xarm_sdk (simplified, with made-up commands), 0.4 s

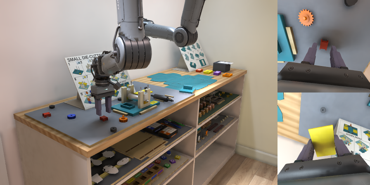R 493 -340 1041, 8 -13 -99, -47 87 -15, 57. L 288 115 895, 0 0 -100, 15 99 0, 40. Base. Camera -496 834 1307, 60 -74 -30, -78 -63 0
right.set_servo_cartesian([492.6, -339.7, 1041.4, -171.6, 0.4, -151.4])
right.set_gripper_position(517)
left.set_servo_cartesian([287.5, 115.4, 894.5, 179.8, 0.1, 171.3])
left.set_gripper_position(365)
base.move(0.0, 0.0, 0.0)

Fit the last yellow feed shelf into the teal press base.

right.set_servo_cartesian([424.1, -268.5, 1052.1, -158.1, -6.7, -129.1])
right.set_gripper_position(431)
left.set_servo_cartesian([287.4, 114.9, 894.5, 179.8, 0.1, 171.3])
base.move(0.0, -0.1, 0.0)
